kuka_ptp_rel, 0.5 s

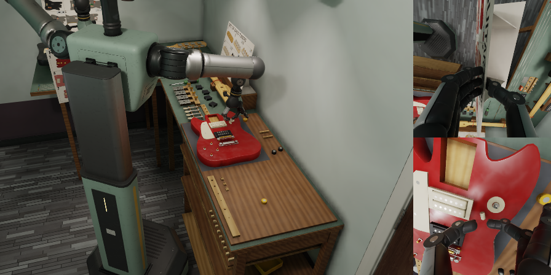R joints 73 51 -96 80 -73 0 151, 510 -357 79, -11 8 -99, 83 -54 -13, 15, tips 0 -17 129, 23 103 129, 0 15 131, -23 100 132. L joints 158 63 -147 119 -84 21 -3, 434 413 401, 5 5 -100, 72 69 8, 0, tips 0 9 144, 23 -6 146, 0 -6 146, -23 -6 145. Torso joints 869. Base. Camera -1059 -747 1122, 77 26 -59, 33 -94 2

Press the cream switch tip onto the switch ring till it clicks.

R: PTP_REL {A1 -2.28, A2 -1.47, A3 -0.38, A4 -2.82, A5 2.38, A6 -0.39, A7 -1.40}
R: SET_ring({ring_x 0.0, ring_y 1.1, ring_z -1.0})
